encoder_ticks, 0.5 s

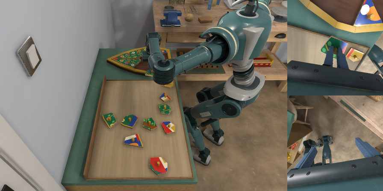R joints -12 122 31 114 -55 90 -144, 356 -323 290, 0 0 -100, 0 -100 0, 110. L joints 83 82 -86 126 -93 88 1, 343 339 94, 0 1 -100, -68 -73 -1, 11. Torso joints 305. Base. Camera -256 1040 801, 49 -51 -71, -73 -69 0
1906,3435,2397,3345,1417,3076,413,110,2995,2980,1064,3483,989,3049,2062,11,305,0,0,2048

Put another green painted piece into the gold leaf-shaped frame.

1906,3434,2397,3345,1417,3076,413,110,3037,2637,1033,3254,989,3055,2015,0,305,0,0,2048
